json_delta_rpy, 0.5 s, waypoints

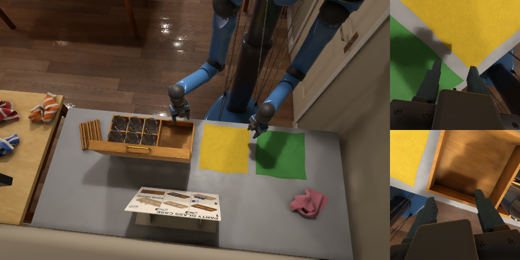R 382 -389 1000, 14 7 -99, 49 -87 1, 63. L 408 0 965, 7 -8 -99, -84 -54 -2, 44. Base. Camera 965 -260 2255, -39 -4 -92, -9 100 0

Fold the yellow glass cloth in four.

{"right": {"position": {"x": 25.7, "y": 68.1, "z": -19.0}, "rotation": {"roll": -1.2, "pitch": 2.4, "yaw": 20.1}, "grip": 0.56}, "left": {"position": {"x": 18.8, "y": -15.1, "z": -14.6}, "rotation": {"roll": 2.1, "pitch": 2.0, "yaw": -12.1}, "grip": 0.40}, "base": {"forward": 0.0, "left": 0.1, "turn_left": 0.0}}
